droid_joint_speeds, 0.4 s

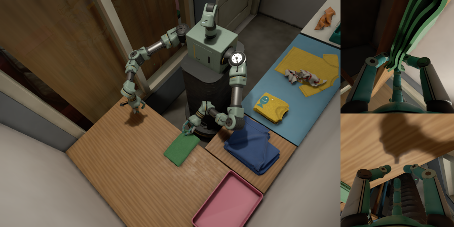R joints 79 32 -77 75 117 -115 -129, 592 -217 906, 0 0 -100, -87 -49 0, 33, tips 0 -24 147, 21 12 147, -21 12 147. L joints 67 35 -124 122 15 -103 27, 494 140 797, 88 -10 -47, 33 83 44, 15, tips 0 15 148, 15 -8 149, -13 -8 149. Torso joints 360. Base. Camera 832 604 2204, -24 -41 -88, -67 73 -16

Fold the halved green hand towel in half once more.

[0.00, 0.00, 0.00, 0.00, 0.00, 0.00, 0.00, 0.77, 0.000, 0.000, 0.000, 0.000, 0.000, 0.000, 0.000, 0.000, 0.000, 0.00, 0.00, 0.00, 0.00, 0.00, 0.00, 0.00, 0.81, 0.000, -0.065, -0.043, -0.082, 0.048, -0.071, 0.073, 0.043, -0.068, 0.000, 0.000, 0.000, 0.000]
